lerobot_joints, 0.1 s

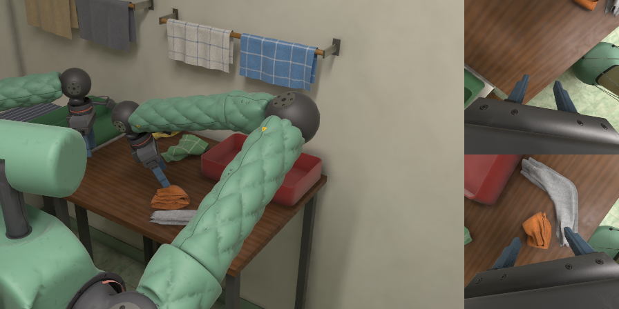R joints 115 5 -103 106 -84 93 -39, 631 179 110, 30 -29 -91, -70 -72 -1, 87. L joints 129 78 -114 125 105 -92 -9, 579 421 142, 5 -7 -100, -83 -56 0, 50. Torso joints 455. Camera -357 -710 903, 73 48 -48, 56 -83 2
{"right_j1.pos": 115.2, "right_j2.pos": 4.9, "right_j3.pos": -102.8, "right_j4.pos": 105.5, "right_j5.pos": -84.3, "right_j6.pos": 92.6, "right_j7.pos": -39.2, "right_grip.pos": 79, "left_j1.pos": 128.9, "left_j2.pos": 77.8, "left_j3.pos": -114.0, "left_j4.pos": 125.2, "left_j5.pos": 104.7, "left_j6.pos": -92.2, "left_j7.pos": -9.2, "left_grip.pos": 45, "t1.pos": 455.1}

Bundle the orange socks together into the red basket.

{"right_j1.pos": 111.7, "right_j2.pos": 7.4, "right_j3.pos": -101.0, "right_j4.pos": 104.2, "right_j5.pos": -82.2, "right_j6.pos": 89.3, "right_j7.pos": -40.4, "right_grip.pos": 79, "left_j1.pos": 128.9, "left_j2.pos": 77.9, "left_j3.pos": -114.0, "left_j4.pos": 125.2, "left_j5.pos": 104.7, "left_j6.pos": -92.2, "left_j7.pos": -9.3, "left_grip.pos": 45, "t1.pos": 455.0}
